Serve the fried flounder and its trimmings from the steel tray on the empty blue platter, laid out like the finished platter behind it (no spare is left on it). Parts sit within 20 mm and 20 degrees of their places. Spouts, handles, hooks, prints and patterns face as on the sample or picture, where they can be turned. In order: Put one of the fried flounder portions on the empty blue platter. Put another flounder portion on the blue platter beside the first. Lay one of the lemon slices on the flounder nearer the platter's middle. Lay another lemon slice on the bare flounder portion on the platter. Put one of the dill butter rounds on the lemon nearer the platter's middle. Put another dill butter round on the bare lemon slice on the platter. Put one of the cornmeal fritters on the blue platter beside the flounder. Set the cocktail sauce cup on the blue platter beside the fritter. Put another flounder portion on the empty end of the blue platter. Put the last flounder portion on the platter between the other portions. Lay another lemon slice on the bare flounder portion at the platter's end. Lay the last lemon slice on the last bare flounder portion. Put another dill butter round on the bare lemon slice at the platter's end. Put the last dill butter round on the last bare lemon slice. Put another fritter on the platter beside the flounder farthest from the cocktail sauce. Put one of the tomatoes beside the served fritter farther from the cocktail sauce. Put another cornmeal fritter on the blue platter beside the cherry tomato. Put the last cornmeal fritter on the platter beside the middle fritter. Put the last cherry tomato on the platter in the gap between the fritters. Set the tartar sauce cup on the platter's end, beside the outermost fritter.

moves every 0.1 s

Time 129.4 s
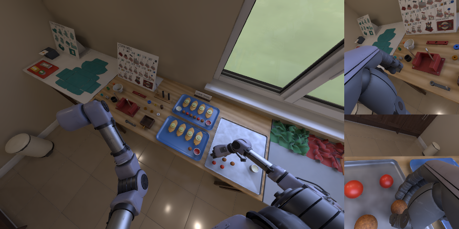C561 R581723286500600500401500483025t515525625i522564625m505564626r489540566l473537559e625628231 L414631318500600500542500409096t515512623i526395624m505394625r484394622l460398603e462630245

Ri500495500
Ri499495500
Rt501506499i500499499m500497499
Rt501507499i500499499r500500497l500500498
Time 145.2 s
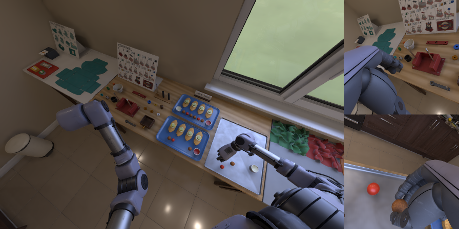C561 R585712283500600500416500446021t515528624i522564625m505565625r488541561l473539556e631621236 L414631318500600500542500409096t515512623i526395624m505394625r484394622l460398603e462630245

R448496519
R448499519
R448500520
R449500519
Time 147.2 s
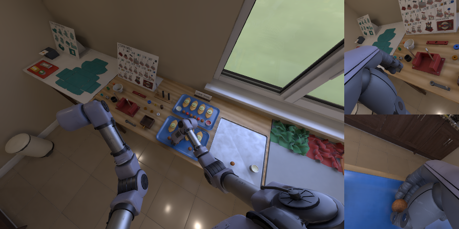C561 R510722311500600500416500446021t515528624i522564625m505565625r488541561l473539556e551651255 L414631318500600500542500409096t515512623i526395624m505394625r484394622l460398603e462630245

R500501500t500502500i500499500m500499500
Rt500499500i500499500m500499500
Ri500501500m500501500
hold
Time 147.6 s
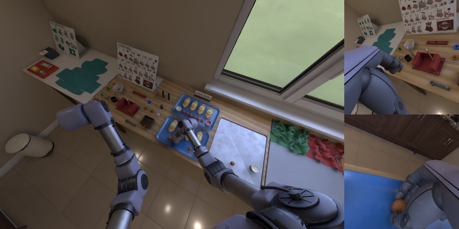C561 R510723311500600500416500446023t515526624i522564625m505565625r488541561l473539556e550651255 L414631318500600500542500409096t515512623i526395624m505394625r484394622l460398603e462630245

Rt500499500i500502500m500502500
Ri500502500m500502500
Rt500495500i501505500m500505500
R500499500t500492500i501509500m500509500r500499503l500499502
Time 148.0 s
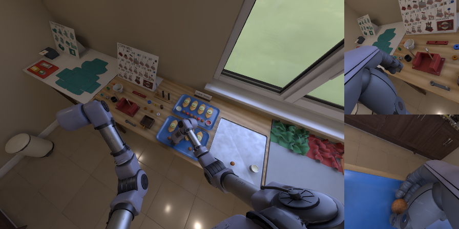C561 R510723311500600500416500446027t515525624i522567625m505568625r488541561l473539556e550651255 L414631318500600500542500409096t515512623i526395624m505394625r484394622l460398603e462630245

R500492500i501509500m500508500r500499504l500499503
R503484499t500495500r500499504
R514478494l500500502
R528476489500499500500i500501500m500501500
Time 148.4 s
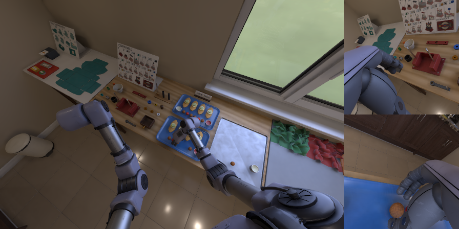C561 R512716310500600500416500446043t515518624i523576625m505576625r489540565l473538559e553652252 L414631318500600500542500409096t515512623i526395624m505394625r484394622l460398603e462630245

R541482483r500500501
R548490481499498500500
R552496480499498500500
R552500481500498500500
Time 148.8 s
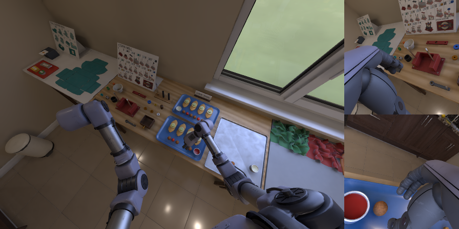C561 R534711302500600500417500444044t515517624i523576625m505576626r489540566l473538559e573653243 L414631318500600500542500409096t515512623i526395624m505394625r484394622l460398603e462630245

R552501480500498500500
R553500479499498500500
R551500480499498500500
R550500480500498500500
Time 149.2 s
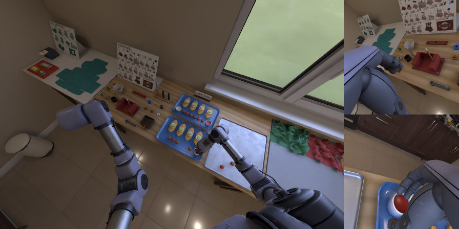C561 R554711294500600500419500442044t515517624i523576625m505576626r489540566l473538559e599646237 L414631318500600500542500409096t515512623i526395624m505394625r484394622l460398603e462630245

R551501480500498500500
R552501480500498500500
R550500481500498500500
R550501480500498500500
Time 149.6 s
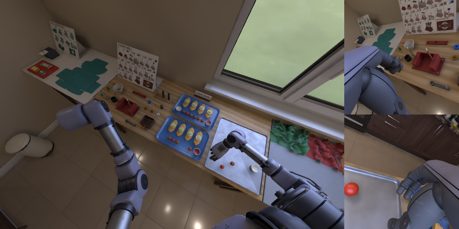C561 R579711284500600500421500439044t515517624i523576625m505576626r489540566l473538559e623630235 L414631318500600500542500409096t515512623i526395624m505394625r484394622l460398603e462630245

R551502480500498500500
R550504480499498500500
R548505482499498500500
R543506483
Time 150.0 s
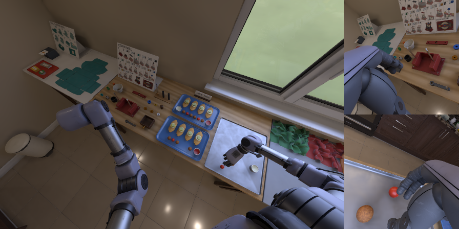C561 R600713275500600500422500437044t515517624i523576625m505576626r489540566l473538559e637612238 L414631318500600500542500409096t515512623i526395624m505394625r484394622l460398603e462630245

R534506487500499500500
R522504492500499500500
R510502496
hold
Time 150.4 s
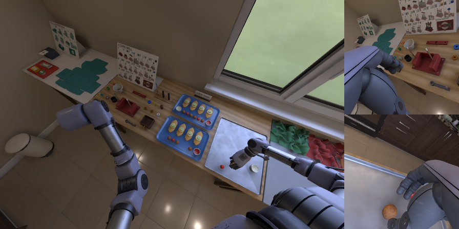C561 R608714272500600500423500436044t515517624i523576625m505576626r489540566l473538559e640606240 L414631318500600500542500409096t515512623i526395624m505394625r484394622l460398603e462630245

hold
hold
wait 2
R500505499t500504500i500497500m500496500
R500509499t500505500i500496500m500495500
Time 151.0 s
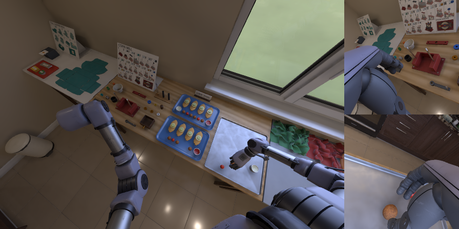C561 R608715272500600500423500436043t515518624i523575625m505576626r489540566l473538559e639607239 L414631318500600500542500409096t515512623i526395624m505394625r484394622l460398603e462630245

R499513499t500505500i500496500m500495500
R500514499t500504500i500496500m500495500
R500513499t500504500i500496500m500495500
R500510500t500504500i500496500m500494500
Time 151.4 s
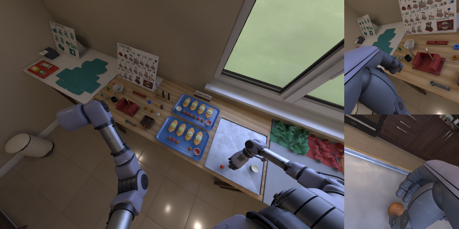C561 R608721272500600500423500436031t515524624i523570625m505569626r489540566l473538559e635615235 L414631318500600500542500409096t515512623i526395624m505394625r484394622l460398603e462630245

R500507501t500504500i500496500m500494500
R500504500t500504500i500496500m500494500
Rt500499500i500496500m500499499
Ri500496500m500500499
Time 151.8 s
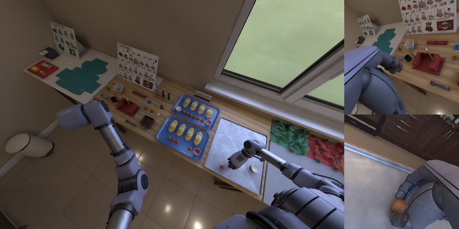C561 R608723272500600500423500436024t515526625i522565625m505565626r489540566l473538559e633617235 L414631318500600500542500409096t515512623i526395624m505394625r484394622l460398603e462630245

Ri500496500
Ri500498500
Rt501506499i500500499m500498500r500500499l500500499
Rt501507499r500500497l500500498
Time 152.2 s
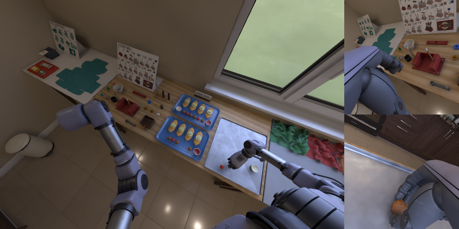C561 R608723272500600500423500436025t515524624i522563625m505565625r489540566l473538559e633617235 L414631318500600500542500409096t515512623i526395624m505394625r484394622l460398603e462630245

R500499500m500498499l500500497
R500493500t500504499i500498500r500500497
R498485501m500497499r500501498l500501498
R489477505r500501498
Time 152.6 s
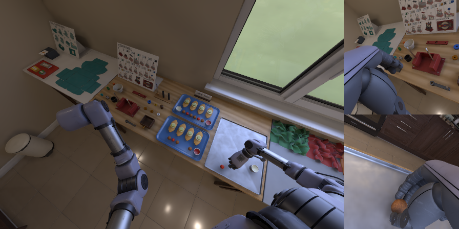C561 R608721272500600500423500436023t515527624i522564625m505565625r489540562l473538556e636614236 L414631318500600500542500409096t515512623i526395624m505394625r484394622l460398603e462630245

R476473509
R463478514
R455487517
R451495518
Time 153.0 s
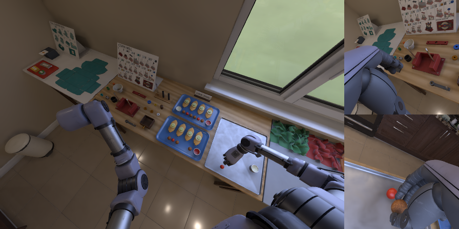C561 R593711277500600500423500436022t515527624i522564625m505564625r488541561l473539555e636613238 L414631318500600500542500409096t515512623i526395624m505394625r484394622l460398603e462630245

R450499519
R450500519
R450500519
R451500519
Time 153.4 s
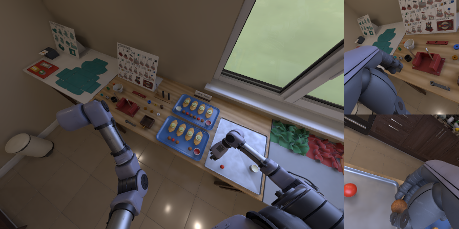C561 R572710286500600500423500436022t515527624i522563625m505564625r488541561l473539555e619634235 L414631318500600500542500409096t515512623i526395624m505394625r484394622l460398603e462630245

R451500519
R450500519
R450500519
R451500519
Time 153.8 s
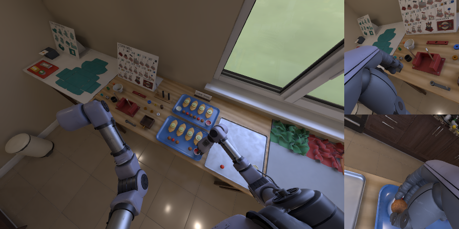C561 R553710293500600500423500436022t515527624i522563625m505564625r488541561l473539555e594649238 L414631318500600500542500409096t515512623i526395624m505394625r484394622l460398603e462630245

R450500519
R451501519
R451504519
R455510517
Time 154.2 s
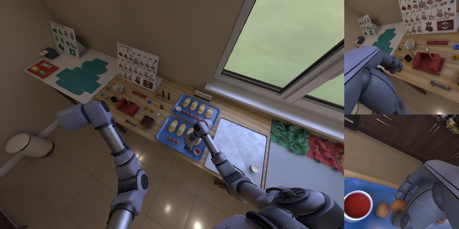C561 R529711302500600499423500436022t515527624i522563625m505564625r488541561l473539555e569653245 L414631318500600500542500409096t515512623i526395624m505394625r484394622l460398603e462630245

R461516515
R476519509
R489519504
R497516501
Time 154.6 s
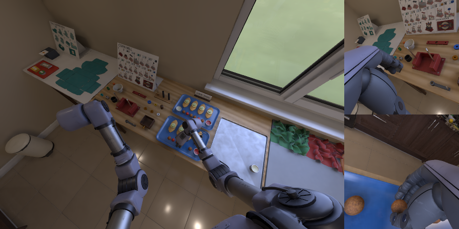C561 R518718306500600499423500436022t515527624i522563625m505564625r488541561l473539555e556652251 L414631318500600500542500409096t515512623i526395624m505394625r484394622l460398603e462630245

R499512500
R500506500
hold
hold
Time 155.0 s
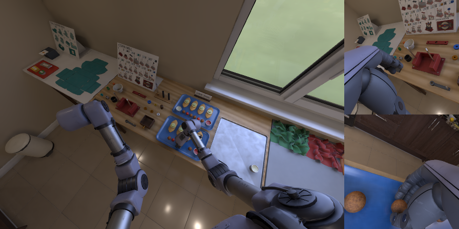C561 R517722307500600500423500436022t515527624i522563625m505564625r488541561l473539555e555652252 L414631318500600500542500409096t515512623i526395624m505394625r484394622l460398603e462630245

R500501500t499502500
Rt500501500i500499500m500499500
Rt501500500i500501500m500501500
Rt501500500
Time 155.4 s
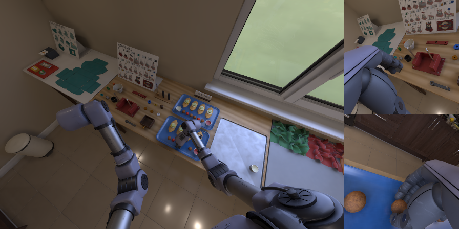C561 R517723307500600500423500436023t515526624i522564625m505564625r488541561l473539555e555652252 L414631318500600500542500409096t515512623i526395624m505394625r484394622l460398603e462630245

Rt500499500i500502500m500501500
Rt500498500m500501500
Rt500497500i500503500m500503500
R500499500t500493500i501508500m500509500r500500502l500500501
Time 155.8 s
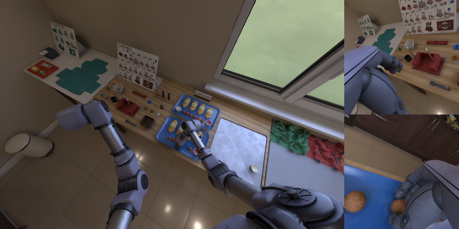C561 R517722307500600500423500436027t515524624i522566625m505566625r488541561l473539555e555652252 L414631318500600500542500409096t515512623i526395624m505394625r484394622l460398603e462630245

R500492500t500493500i501510500m500510500r500499503l500499503
R503484498r500499504
R514478492500499500500t500498500l500499502
R527476485500498500500r500500502l500500501
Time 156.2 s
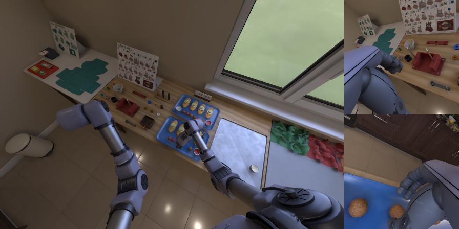C561 R521715304500600500424500436043t515518624i523576625m505576625r489540565l473538558e558653249 L414631318500600500542500409096t515512623i526395624m505394625r484394622l460398603e462630245

R538482479500498500500l500500501
R544491476499498500500
R548497473499498500500
R550499473499497500500
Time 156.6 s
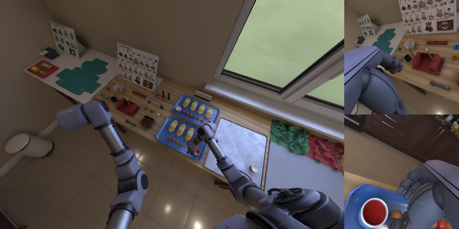C561 R540711294500600500426500433043t515518624i523576625m505576625r489540566l473538559e578653239 L414631318500600500542500409096t515512623i526395624m505394625r484394622l460398603e462630245

R548500474500497500500
R548501474500497500500
R548501473
R549501473499498500500
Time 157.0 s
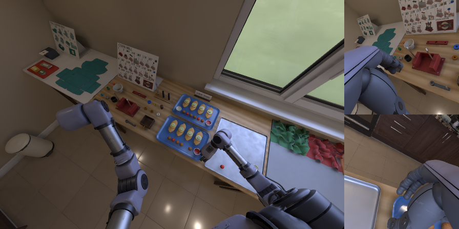C561 R561711282500600500428500430043t515518624i523576625m505576625r489540566l473538559e603645231 L414631318500600500542500409096t515512623i526395624m505394625r484394622l460398603e462630245

R549502473499497500500
R547504474500497500500
R545506475500498500500
R541507478500498500500
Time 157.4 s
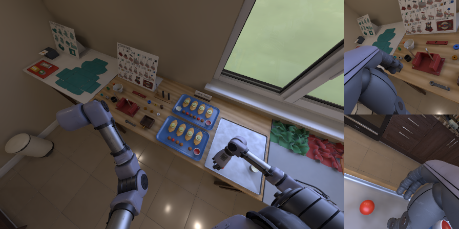C561 R581713271500600500431500428043t515518624i523576625m505576625r489540566l473538559e625628228 L414631318500600500542500409096t515512623i526395624m505394625r484394622l460398603e462630245

R532506483500498500500
R520504489
R509502495
hold
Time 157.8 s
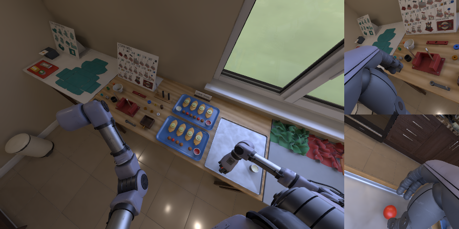C561 R589715267500600500432500427043t515518624i523576625m505576625r489540566l473538559e632620228 L414631318500600500542500409096t515512623i526395624m505394625r484394622l460398603e462630245

hold
hold
R500504500t500503500i500497500m500496500
R500509499t500505500i500496500m500495500
R499513498i500496500m500495500
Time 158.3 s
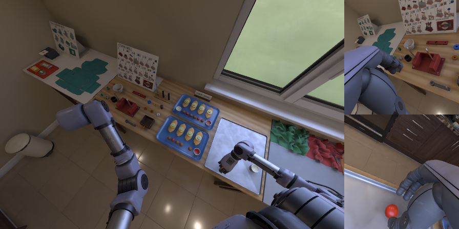C561 R589716267500600500432500427040t515519624i523574625m505574625r489540566l473538559e630622228 L414631318500600500542500409096t515512623i526395624m505394625r484394622l460398603e462630245

R499515498t500504500i500496500m500495500
R500514500t500504500i500496500m500495500
R500511500t500504500i500496500m500495500
R500507500t500504500i500496500m500495500
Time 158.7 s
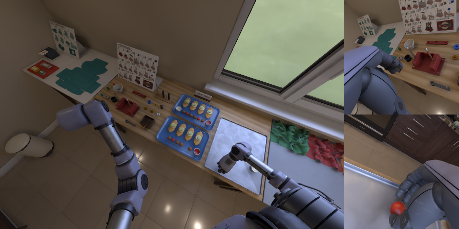C561 R588722266500600500432500427029t515524624i522569625m505567625r489540566l473538559e625628225 L414631318500600500542500409096t515512623i526395624m505394625r484394622l460398603e462630245

R500504500t500504500i500496500m500495500
Rt500504500i500496500m500495500
Rt500499500i500496500m500500499
Ri500496500m500500499
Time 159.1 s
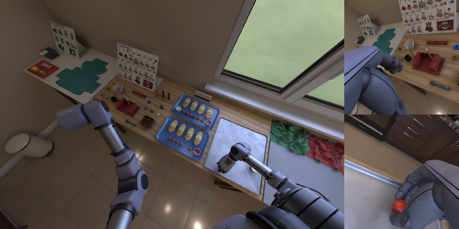C561 R588723267500600500432500427022t515527625i522564625m505564626r489540566l473538559e624628225 L414631318500600500542500409096t515512623i526395624m505394625r484394622l460398603e462630245

Ri500496500
Ri500496500
Rt500506499i500500499m500499500
R500499500t500507499m500498500r500500498l500500498
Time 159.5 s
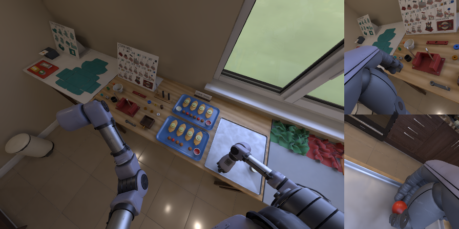C561 R588723266500600500432500427023t515525625i522561625m505564625r489540566l473538559e624629225 L414631318500600500542500409096t515512623i526395624m505394625r484394622l460398603e462630245

R500493500t500507499i500500499r500500497
R498485501t500505499i500498500l500500497
R489477506i500497500m500497499r500500497
R479473512r500501498l500501498
